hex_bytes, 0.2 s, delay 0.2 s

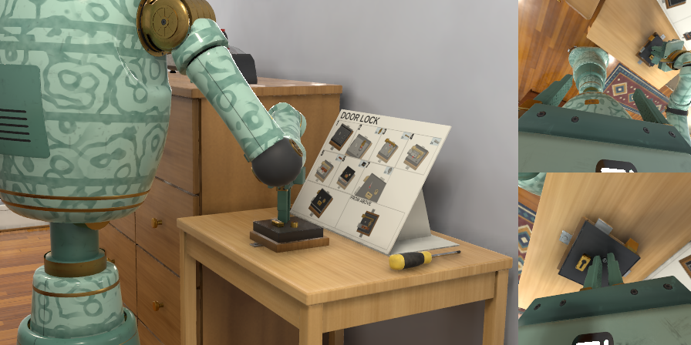R 58 385 1600, 0 100 0, 27 0 96, 12. L -194 94 1746, 8 98 -18, 76 -18 -63, 110. Base. Camera 1237, 0 18 98, 100 -1 0

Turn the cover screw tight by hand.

7FD7FE7FB80B807324FFF800800800800800800000800800800
